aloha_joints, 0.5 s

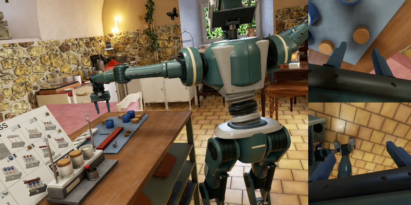R joints -28 116 18 125 102 -67 43, 349 -329 982, 0 0 -100, 0 -100 0, 110. L joints 93 74 -103 48 -78 76 -35, 443 667 948, 14 -2 -99, 13 99 0, 55. Torso joints 413. Base. Camera -1091 537 1341, 96 -12 -25, -15 -98 -13
[1.615, 1.284, -1.790, 0.832, -1.362, 1.335, -0.605, 0.50, -0.492, 2.020, 0.314, 2.187, 1.783, -1.172, 0.752, 1.00, 0.413, 0.000, 0.000, 0.000]

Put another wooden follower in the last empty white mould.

[1.571, 1.272, -1.790, 0.809, -1.336, 1.297, -0.627, 0.50, -0.493, 2.020, 0.314, 2.187, 1.784, -1.172, 0.752, 1.00, 0.413, 0.000, 0.000, 0.000]
